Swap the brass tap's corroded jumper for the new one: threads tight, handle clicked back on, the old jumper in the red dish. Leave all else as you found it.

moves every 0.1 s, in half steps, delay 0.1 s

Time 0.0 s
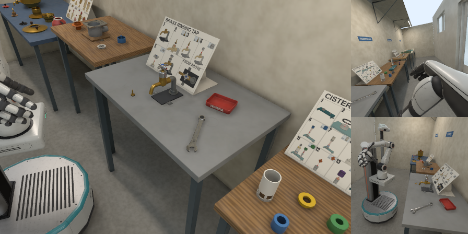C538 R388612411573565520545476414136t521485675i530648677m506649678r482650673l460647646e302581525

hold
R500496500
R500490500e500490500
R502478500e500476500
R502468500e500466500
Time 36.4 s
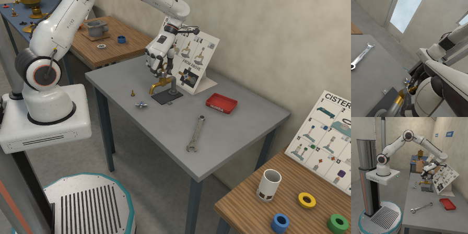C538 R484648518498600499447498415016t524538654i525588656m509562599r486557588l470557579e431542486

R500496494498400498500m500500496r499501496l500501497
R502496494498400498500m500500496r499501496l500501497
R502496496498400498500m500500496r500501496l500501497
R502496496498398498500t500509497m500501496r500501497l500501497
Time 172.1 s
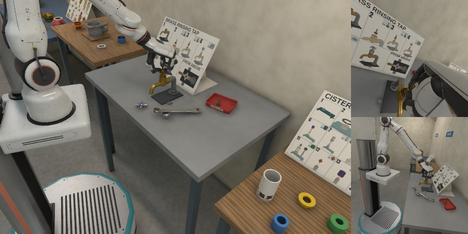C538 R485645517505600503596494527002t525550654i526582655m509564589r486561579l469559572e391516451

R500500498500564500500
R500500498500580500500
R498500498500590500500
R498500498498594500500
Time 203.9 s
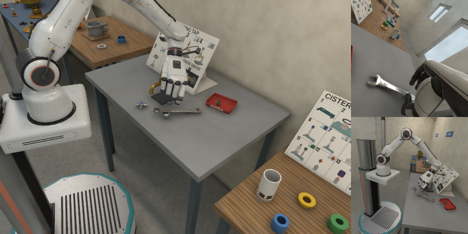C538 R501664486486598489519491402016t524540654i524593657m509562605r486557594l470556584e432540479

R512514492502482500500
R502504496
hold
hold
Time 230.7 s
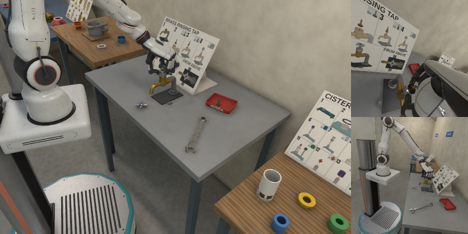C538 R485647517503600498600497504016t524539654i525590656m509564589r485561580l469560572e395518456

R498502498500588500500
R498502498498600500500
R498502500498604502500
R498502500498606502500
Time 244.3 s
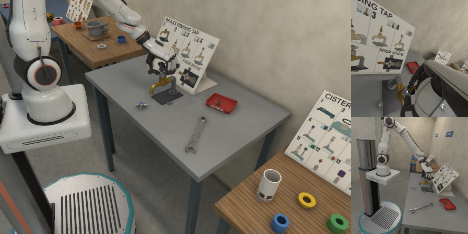C538 R486648517503600500600497494019t523535655i525589657m509562605r486557594l470555584e396518458

R496500498498596500500t501509498i501493497r500500496l501501496
R496500498498602500500t501510497i501492497m500500495r500500496l501501496
R496500500498606500500m500500496r500500496l501501496
R496500500498606502500m500500496r500501496
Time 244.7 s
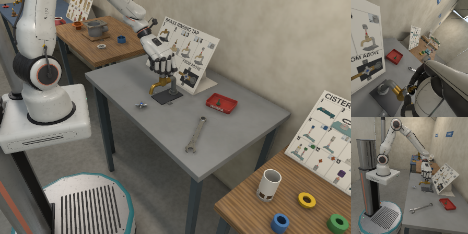C538 R485648517503600499573497431017t523537655i525588656m509562600r486557589l470556580e405523471

R498500500500606502500m500500496r500501496l500501497
R498500500500606502500m500500496r500501496l500501497
R498500500500606502500m500500496r500501496l500501497
R498502500502604502500m500501496r499501497l500501497
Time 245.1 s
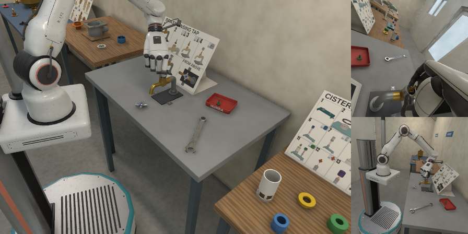C538 R484648517502600497502497400017t523537655i525588657m509562594r486558584l470558575e418534484

R498502500502604502500
R500502500502606502500m500502498r499502498l500501499
R500502500502604502500
R500500500504604502500t501508498i501493498
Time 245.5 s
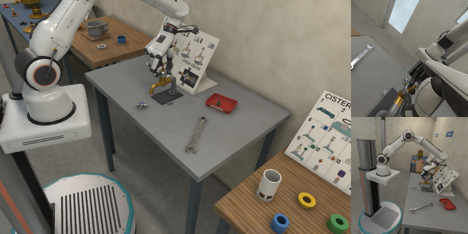C538 R483648518499600497430497428017t523537655i525588656m509563590r486559581l469559573e432543486

R500500498504588502500t501504499i501497499r500499500
R500500498504570500500t500499500i500500501m500499501
R500500496504542500500i500501500
R498500496t500499500i499502500
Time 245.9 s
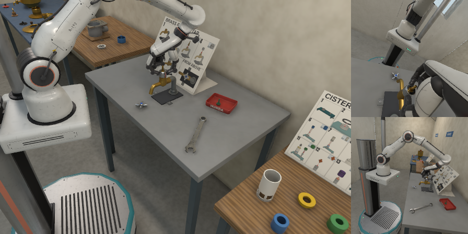C538 R484648519497600498401497485019t523536655i525588657m509564590r486559580l469559572e438544479

Rt500498500i499502499
R498500498502500500500t500496500i500504499
Rt500494501i499509500m500499506r500499506l500499502
R500498498502494500500t500497500m500498510r500499505l501497508
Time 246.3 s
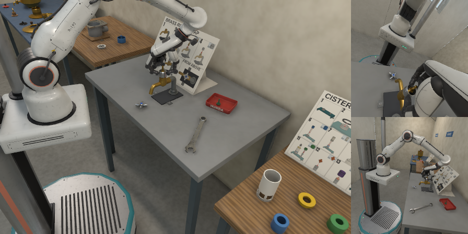C538 R484648519497600500400497493023t522533655i524591656m509563590r486559580l469559572e438543477

R498498496502476500500t501502500m500498510r500499510l501498505
R498498496500452500500t501504500m500500508l500499503
R498498496500424498500t501504500m500501505r500499506l501498504
R498498496500404498500r500500503
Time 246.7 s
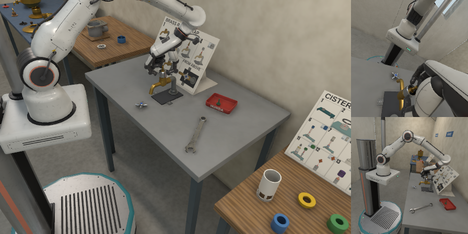C538 R484648518497600500403497475026t523532655i524599657m509561602r486557590l469557579e438544480

R498498496498396500500r500500502l501499504
R500498496496394500500m500500501
R502496494496394498500l500501502
R502496494498394498500
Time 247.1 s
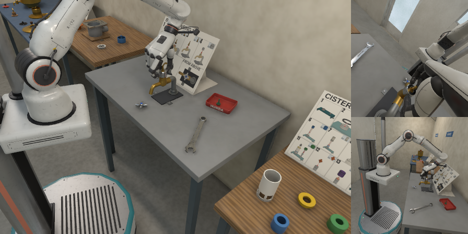C538 R484648518498600499446498416025t524534655i524599657m509562605r486557594l470555583e429542486

R502496494498394498500
R502496496498394498500
R502496498498394498500
R502496498500394498500
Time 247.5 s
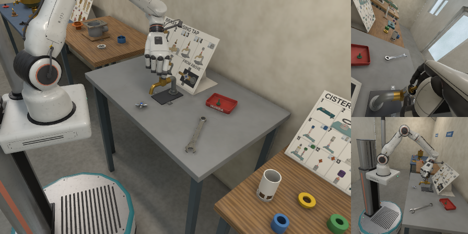C538 R484648517499600498522498402025t524534655i524599657m509562605r486557594l470555585e416531482

R502496498500396498500
R502496498502394496500i500496500
R502496500502400498500i501495500
R500496500502404498500i501495500
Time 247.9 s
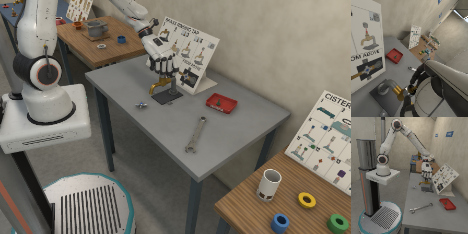C538 R486648517502600498584498446025t524534655i524598657m509562605r486557594l470555585e403522468

R500496500502420498500i501495500
R498496498502438498500i500495500
R500496498504466498500i500495500
R500498498504492498500t500501500i500495500
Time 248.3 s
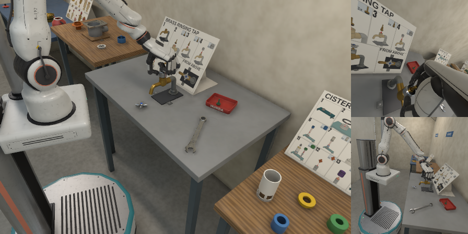C538 R486648517503600499600497504021t524534655i525591657m509562605r486557594l470555585e396518457

R498498498502518500500i501495500
R498498498500542500500t500504499i500498499
R498498498500568500500t501507498i501496497m500500496r500501497l501501497
R496498496500586500500t501509497i501493496m500499495r500500496l501501496
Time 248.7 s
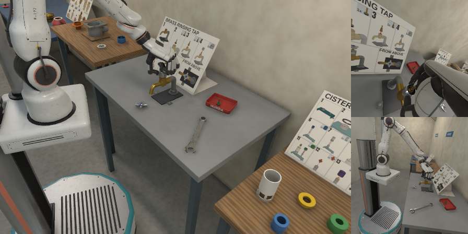C538 R486648517503600500600497494019t523535655i525589658m509562605r486557594l470555585e396518458

R496498498498598500500r500500496
R496498498498604500500t501510498i501492497m500500495r500500496l501501496
R496498498498604500500m500500495r500500496
R496500498500606502500m500500496r500501496l500501497
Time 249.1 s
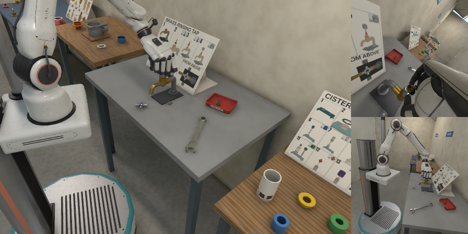C538 R485648517503600499572497431017t524537655i525588657m509561599r486557589l470557580e405523472

R498500500500604502500m500500496r500501496l500501497
R498500500500606502500m500500496r500501496l500501497
R498500500500606502500t501509497m500500496r500501496l500501497
R498502500500604502500m500501497r499501497l500501497
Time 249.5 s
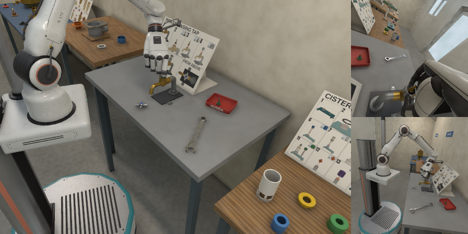C538 R484648517502600498502497400016t523537655i525588657m509561593r486558584l470558576e418534484

R498502500502604502500
R498500500502606502500t502509497m500502498r499502498
R500500500502604502500
R500500500504604502500t501508498i501493497
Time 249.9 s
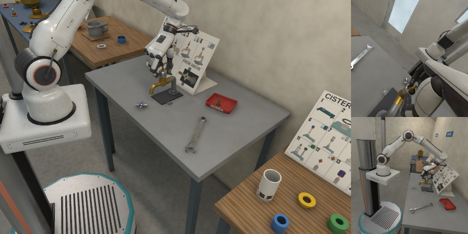C538 R483648518499600497430497428017t523537655i525588657m509563590r486559580l469559573e432543486

R500500498504590502500t500504499i500497499r500499500
R500500498504570502500t499500500i500500501m500499501
R498500496504540500500t500499500i500501500
R498500496t500498500i500502500
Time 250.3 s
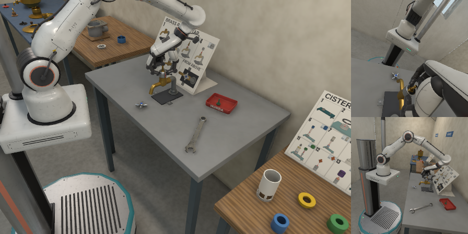C538 R484648519497600498401497486018t523536655i525588657m509563589r486559580l469559573e438544479

Rt501498500i500502499
Rt500496500i499504500
Rt500495501i499509499m500499507r500499506l501498505
Rt500497501i499508500m500498510r500499505l500498504
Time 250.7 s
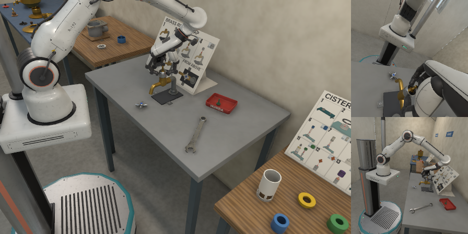C538 R484649519497600500400497492023t523533655i524591657m509563590r486559580l469559573e438544477

R500498498500482500500t501501500m500499510r500499510l501497508
R498498496500458500500t501504499i500501500m500501507r500499507l500500505
R498498496500428500500m500501505r500499506l500500504
R498498496500406500500r500500503l500500502
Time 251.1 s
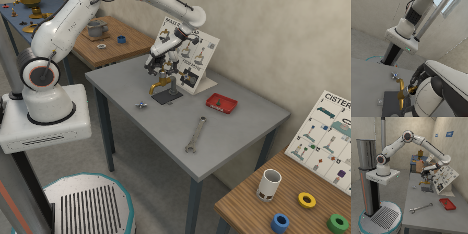C538 R484648518497600500403497478027t523532655i523599657m509561602r486557590l469556581e438544479

R498498496500396500500t500501500r500500502l501499503
R500498494498396498500t500501500l501500502
R502496494496394498500m500500501l501499501
R502496496496394498500
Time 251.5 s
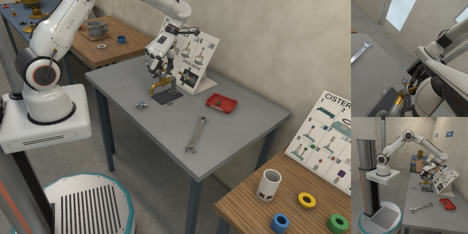C538 R484649518498600500442498418025t523534655i524599656m509562605r486557594l469556584e430542486

R502496496498394498500
R502496496498394498500
R502496496498394498500
R502496496500394498500
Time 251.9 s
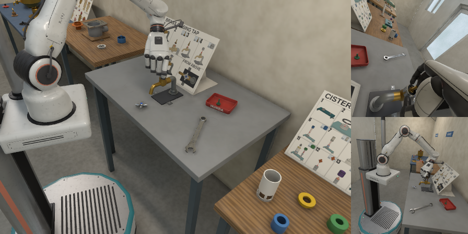C538 R485649517500600498518498402025t524534655i524599656m509562606r486557594l470555584e416532483

R502494498500396498500
R502494498500396498500t500501500i500498500
R502496500502396498500i501495500
R500498500502402498500
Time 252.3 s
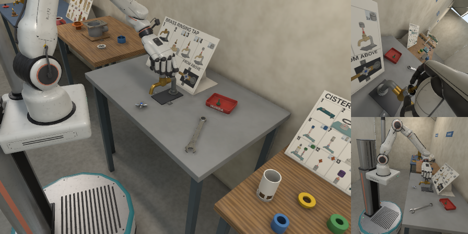C538 R486648517501600498582498443025t524534655i524598656m509562606r486557594l470555584e403522469

R498498498502416498500i501495500
R498496498502434498500i500495500
R500496498504460498500i500495500
Ri500495500
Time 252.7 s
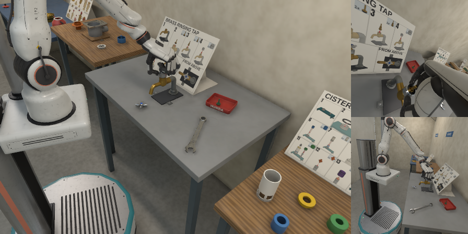C538 R486648517502600499600498502021t524535655i525592656m509562606r486557594l470555584e396518457

R500498498502514498500i500498500
R498498498500538498500t500504499i500498499m500500499r500500499
R498498498500564500500t501507498i501496497m500500496r500500496l500501497
R498498498500582500500t501509498i501493497m500499495l501501496
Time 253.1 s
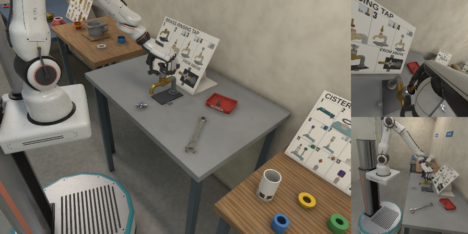C538 R486648517503600500600497496019t523535655i525589657m509562605r486557594l470555584e396518457

R496498500500596500500m500500495r500500496
R496498500498602500500t502510498i501493498m500500495r500500496l501501496
R498500500498606502500m500500495r500500496
R498500500500604502500t502510497m500500496r500501496l500501497
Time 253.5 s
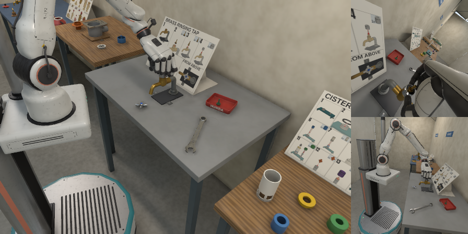C538 R485648517503600499575497434017t523536655i525588656m509562599r486557588l470557579e404523471

R498500500500604502500m500500496r500501496l500501497
R498500500500606504500m500500496r500501496l500501497
R500502500500608504500m500500496r500501496l500501497
R500502500500606502500
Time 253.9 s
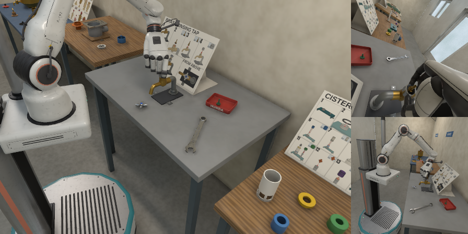C538 R484648517501600498506498400017t523537655i525588656m509561593r486558583l470558575e417533484

R500502500502606502500m500502498r499502498l500501498
R500502500502606502500
R500502498502606502500
R500502498504604502500t503509497m500501499r500502499
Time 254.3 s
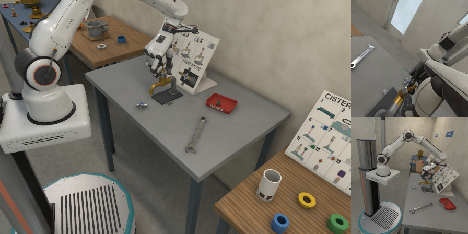C538 R483648518499600497433498426017t522537655i525588656m509563590r486559580l469559572e431543486

R500500498504594502500t502505499i501497499r500501499
R500500496504574502500t500501500i500500501m500499500r500499500
R500500496504546500500t500499500i500501500m500499501
R498500494504520500500t500499500i499502500
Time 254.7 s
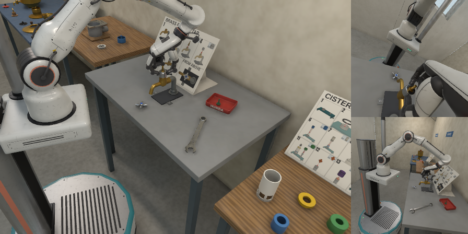C538 R484648519497600498401497484019t522536655i525588656m509564589r486560580l469559572e438544479

R498500496t500498500i499502500
Rt500497500i500503500
Rt500494501i499509500m500499506r500499505l501498505
R500498498502498500500t501497500m500498510l500498504
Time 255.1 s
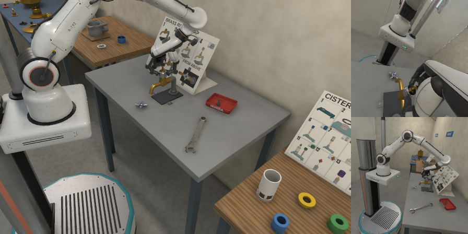C538 R484649519497600500400497493022t522533655i524591657m509563590r486559580l469559572e438544477

R500498498502480500500t501501500m500498510r500499504l501496505
R498498496500458500500t502504499m499500508r500499507l501498506
R496498496500430498500m499501506l501500505
R498498496500408498500t501502500r500500506l500501504
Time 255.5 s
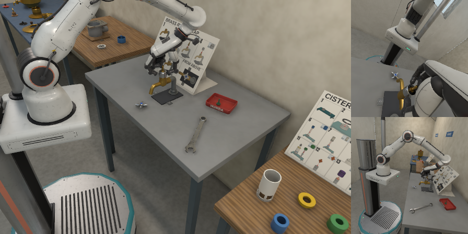C538 R484649518497600500403497477027t523532655i524599657m509561602r486557587l469555579e438544479

R498498496498396500500r500500503l500500503
R500498496496396500500r500500503
R500496494496396498500
R502496494498394498500l501500501
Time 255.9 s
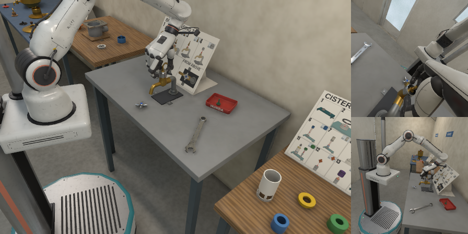C538 R484649518498600500442498418026t524534655i524599657m508562605r486557593l469556584e430542486

R502496496498394498500
R502496496498394498500
R502496496498394496500
R502496498500394496500
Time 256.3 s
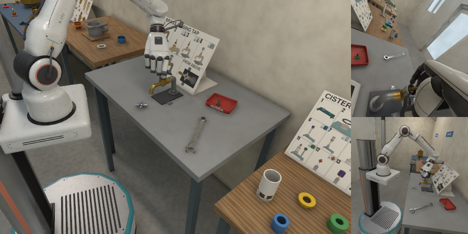C538 R484649517499600498518498402026t524534655i524599657m508562605r486557594l470555585e416532483

R502496498500396498500
R502496498500396498500t500504500i500497500
R502496500500398498500t500502500i501495500
R500496500502404498500i501495500
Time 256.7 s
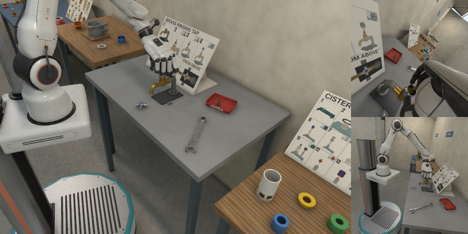C538 R486649517501600499583498444025t524534655i524599657m508562605r486557594l470555585e403522469

R500496498502418498500i501495500
R498496498502436498500i500495500
R500496498504462498500i500495500
R500498498i500495500
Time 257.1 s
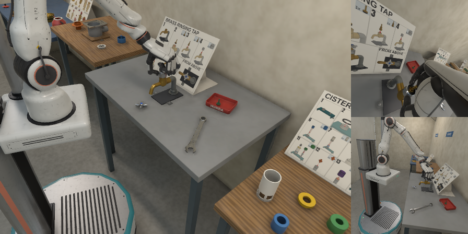C538 R486648518503600499600497502021t524535655i525592657m508562605r486557594l470555585e396518457

R498498498502514498500i501494500
R498498498500538500500t500502499i500499499
R498498498500562500500t501507498i501495497m500500498r500500498l500500498
R498500496500582500500t501511497i501491495m501500495r500500496l500500496
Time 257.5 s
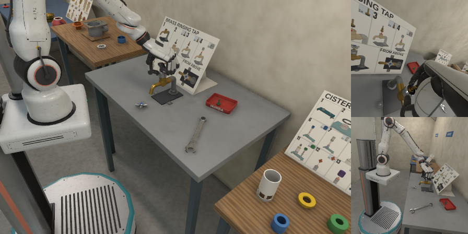C538 R486648517503600501600497495019t524535655i525589658m508562605r486557594l470555585e396518457

R496498498500594500500t501514496i502488495r500500496l501501496
R496498498498602500500m500500495r500500496l501501496
R496500498498606502500t501515496i502488495m500500496r500500496l501501496
R496500498500606502500m500500496r500500496
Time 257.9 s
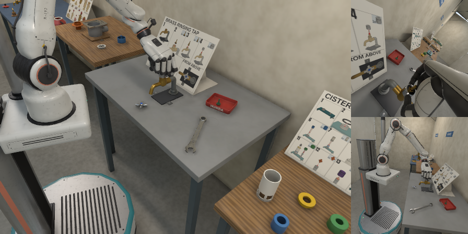C538 R485648517503600499575497434016t523537655i525587656m509562599r486557590l470556580e404523471

R496500498500606502500t504514495m500500496r500501496l500501497
R496500498500606504500m500500496r500501496l500501497
R498500500500608504500m500500496r500501496l500501497
R502500502500606502500t508514495m500501496r499501496l500501497
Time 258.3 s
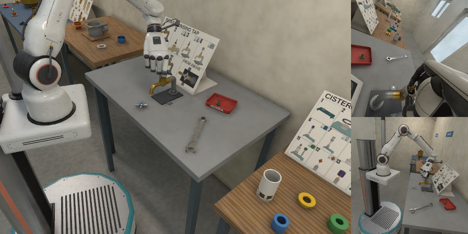C538 R484648517501600498506498400015t519538655i525587656m509562594r486558584l470558576e417533484

R498502502500608502500
R502502500502606502500t509513496i502489495m500502498r499502498l500501498
R506500498504608502500
R508500494504608502500t507512496m500501499r500502499
